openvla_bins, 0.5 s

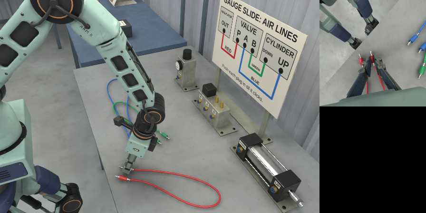R -106 199 911, -31 69 65, 19 -63 75, 13. Base. Camera 760, 0 -77 -64

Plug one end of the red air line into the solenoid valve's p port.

130 113 121 128 136 135 0 128 128 128
